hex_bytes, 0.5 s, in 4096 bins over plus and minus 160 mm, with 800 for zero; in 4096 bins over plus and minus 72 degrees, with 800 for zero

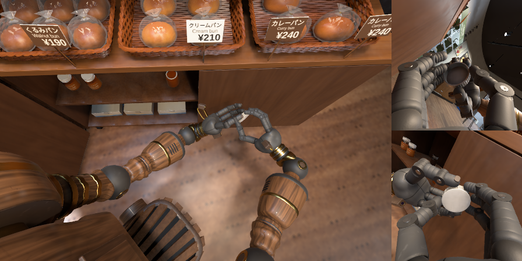R 176 694 253, -64 2 77, 62 -58 53, 48, tips 0 -34 145, 23 20 147, 0 32 147, -23 20 147. L 156 694 268, 82 -53 20, -29 -70 -66, 37, tips 0 30 145, 23 -24 146, 0 -24 146, -23 -28 147. Camera 1254, 0 96 29, 100 0 0

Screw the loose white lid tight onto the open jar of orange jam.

800800800800800800C8E8009CB74B80072A7A38006F27B98007327A1800800800800800800B8E800800800800800800800800800800800800
